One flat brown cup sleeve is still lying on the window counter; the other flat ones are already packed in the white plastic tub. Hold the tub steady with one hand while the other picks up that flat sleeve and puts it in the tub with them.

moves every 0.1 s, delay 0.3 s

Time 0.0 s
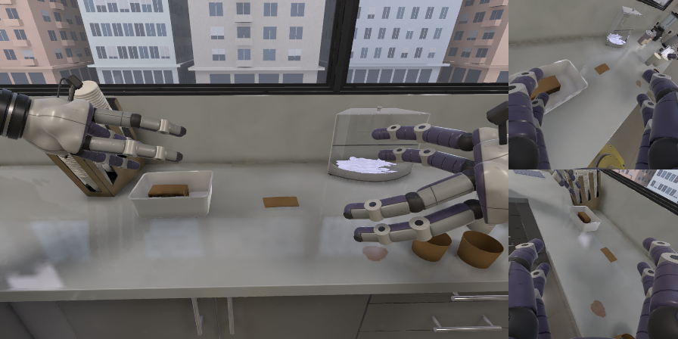C528 R565562357426537556548471583201t529383735i529616735m471616735r471384735e675629267 L440562394569549554572462442202t529617735i529383734m471383734r471617734e307598299

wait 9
Rt500501500i500499500m500499500r500501500 Lt500499500i500501500m500501500r500499500
R499501503498502501500t500512500i500488500m500488500r500512500 L499501500500500501500t500488500i500512500m500512500r500488500
R498503506495504502500 L498502500501501502500i500512500m500512500r500488500
R496505509491506503500t500510499i500489499m500489499r500511499 L497503500501502504500t500490500i500511500m500511500r500489500
R495506512488508504500t500506499i500490499m500490499r500510499 L496503500501502505500t500494500i500511500m500511500r500489500
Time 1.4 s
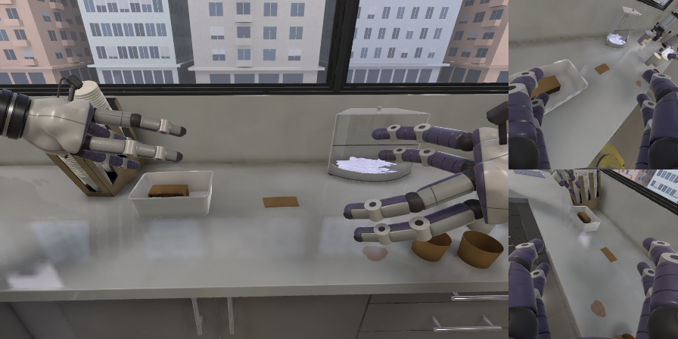C528 R565562357426537556548471583201t529383735i529616735m471616735r471384735e675629267 L440562394569549554572462442202t529617735i529383734m471383734r471617734e307598299

R494508515487509504500t500505500i500489500m500489500r500511500 L496504501501502506500t500495500i500511500m500511500r500489500
R494508516486510504500t500506500i500488500m500488500r500512500 L495505500501503507500t500494500i500511500m500511500r500489500
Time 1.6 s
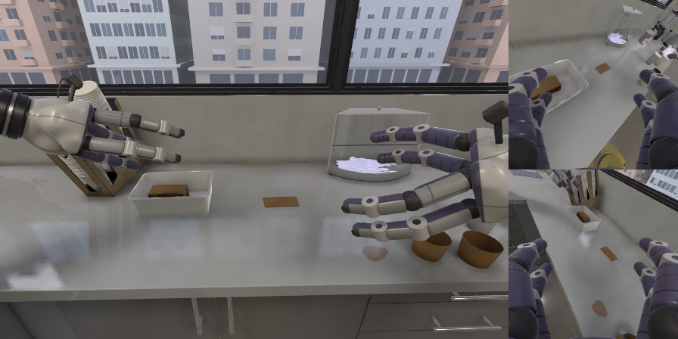C528 R565562359427538557551475582186t529394735i529606735m471606735r471394735e675629268 L439563394568550554572463442187t529607735i529394735m471394735r471606735e307597299

R494508516485510504500t500508500i500488500m500488500r500512500 L494506500501503507500t500493500i500511500m500511500r500489500
R494508516485511504500t500508500i500488500m500488500r500512500 L494506500502503508500t500492500i500511500m500511500r500489500
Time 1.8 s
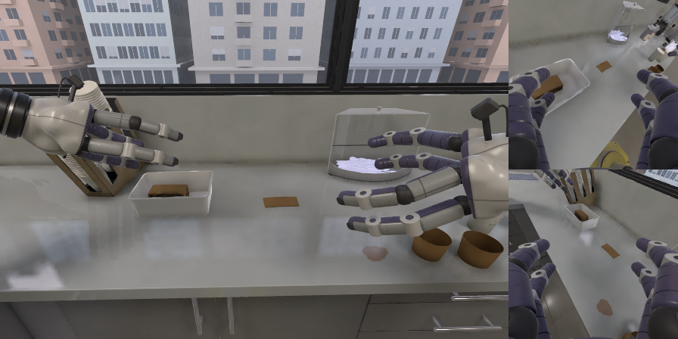C528 R564564361429541557556484581177t529398734i529600735m471600735r471399734e674627270 L438564394567552553573466440178t529603735i529399735m471399735r471601735e307596299

R494508516486511504500t500508500i500488500m500488500r500512500e488491518 L494507501502504509500t500492500i500511500m500511500r500489500
R494508516486511504500t500508500i500488500m500488500r500512500 L494507501502504509500t500492500i500511500m500511500r500489500
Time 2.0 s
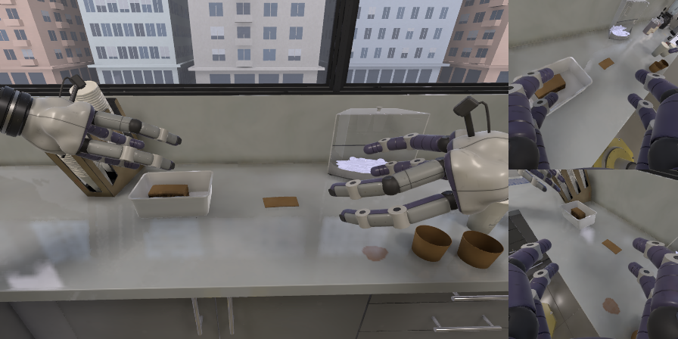C528 R562566365431545558562495578166t529401734i529593735m471593735r471407735e673625273 L437565394566555552573471438167t529599735i529406735m471406735r471594735e307595300

R494508517485511505500t500509500i500488500m500488500r500512500 L494507500502504509500t500491500i500512500m500512500r500489500
R494508517485511505500t500510500i500488500m500488500r500512500 L493507500502503510500t500491500i500512500m500512500r500488500
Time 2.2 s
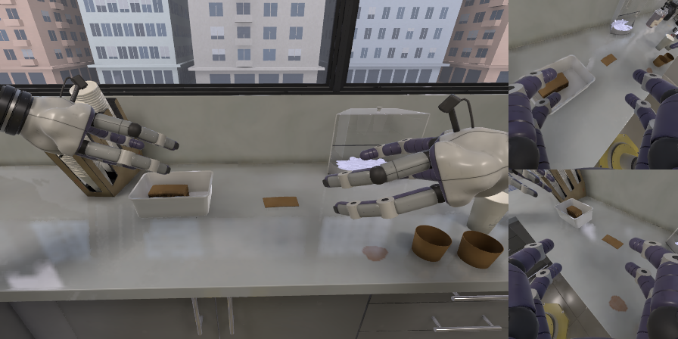C528 R561568368434549557568506573152t529407734i529585734m471585734r471415734e671622277 L436566394564558551573476436155t529594735i529413735m471413735r471587735e308594301

R494508516486510504500t500510500i500488500m500488500r500512500 L493506500502503509500t500491500i500512500m500512500r500488500
R494508517487510504500t500510500i500488500m500488500r500512500 L494507501502503509500t500491500i500512500m500512500r500488500
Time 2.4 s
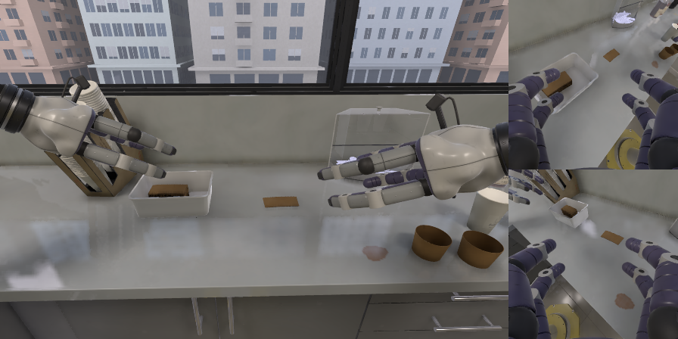C528 R560570371437553557573516566140t529412734i529578734m471578734r471422734e668620281 L435568395562561550572482433143t529588735i529420735m471420735r471580735e308593302

R493508517486510504500t500510500i500488500m500488500r500512500 L493507501502503509500t500490500i500512500m500512500r500488500
R493509517485511504500t500510500i500488500m500488500r500512500 L493507500502504510500t500490500i500512500m500512500r500488500
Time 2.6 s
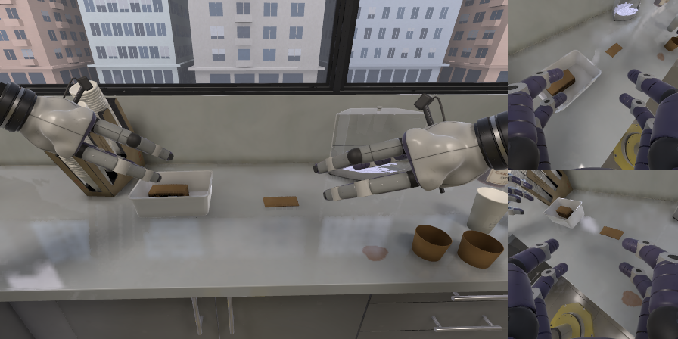C528 R559572375439557555577527557127t529418734i529571734m471571734r471429734e665618284 L433569395558564550572488431129t529582735i529427735m471427735r471573735e309592304

R494508517486511504500t500512500i500488498m500488498r500512498e483492516 L494507500502504510500t500490500i500512500m500512500r500488500
R494508517486511505500t500512500i500488491m500488491r500512491 L494507500502503509500t500489500i500512500m500512500r500488500
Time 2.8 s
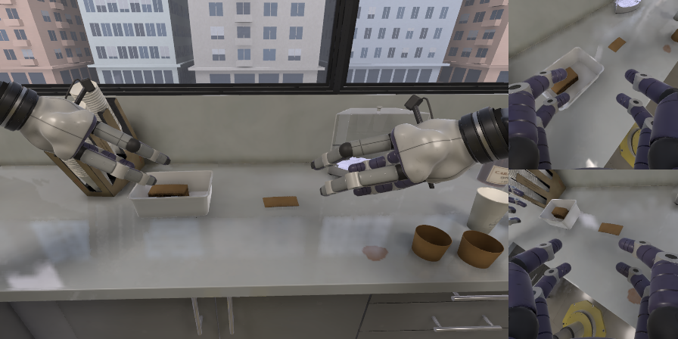C528 R558574379441561553580535548113t529425734i529563734m471563734r471437734e663616288 L432571395555567549570494429117t529577735i529435735m471435735r471566735e309591305

R494508517486511505500t500512500i500489485m500489485r500511485 L494507500502503509500t500488500i500512500m500512500r500488500
R495509517486511504500t500512500i500494490m500494490r500506490 L494507500502504509500t500488500i500512500m500512500r500488500
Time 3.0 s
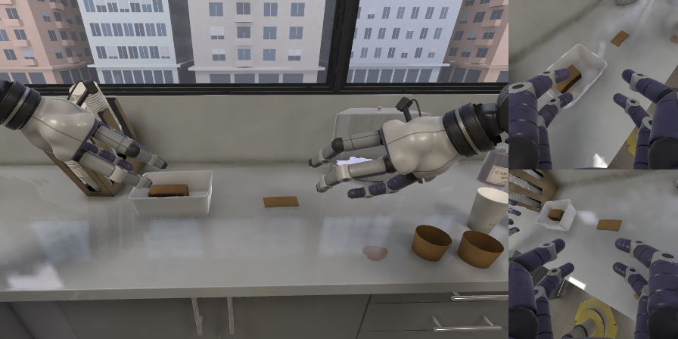C528 R556576382443565550582543537099t529431734i529556734m471556734r471444734e659613291 L430573395552570549568500427103t529570735i529442735m471442735r471558735e310590306

R494508517486510504500t500512493i500497492m500497492r500503492 L494507500502504509500t500488500i500506500m500506500r500494500
R494508518486511504500t500512486 L493507500502503510500t500487500i500505500m500505500r500495500
